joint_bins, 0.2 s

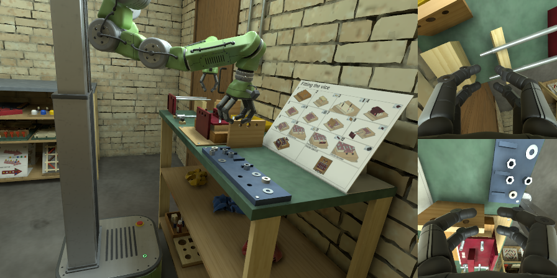R joints 28 -27 90 41 129 144 -92, 419 -351 959, -5 13 -99, -99 -16 3, 32, tips 18 -24 130, 18 23 131, -18 23 131, -18 -23 131. L joints 14 8 64 39 57 -144 23, 559 315 998, 0 0 -100, -94 34 0, 24, tips 18 20 147, 18 -20 147, -18 -20 147, -18 20 146. Torso joints 773. Base. Camera 30 -1132 1153, 34 89 -29, 94 -34 8

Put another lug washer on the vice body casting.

154 121 127 129 137 118 100 63 128 128 128 128 128 128 128 128 128 128 128 128 128 128 128 128 128 128 128 48 128 128 128 128 128 128 128 128 128 128 128 128 128 128 128 128
